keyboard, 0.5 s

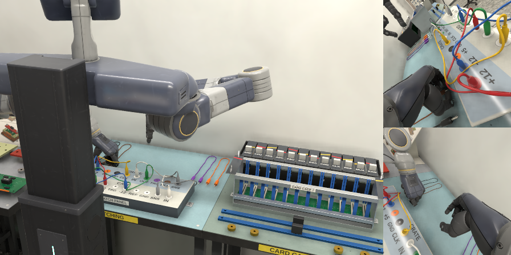R -149 629 1385, -18 98 -3, -17 0 99, 12, tips 15 27 124, 15 66 125, 6 43 74, -10 41 66, -21 39 59. L -319 785 1424, -5 100 1, -96 -5 29, 6, tips 18 -32 107, 18 -62 108, 7 -44 74, -10 -40 66, -22 -39 59. Base. Camera 787, 0 39 92, 100 -1 0

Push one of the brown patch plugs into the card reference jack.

R> x1 L> f4
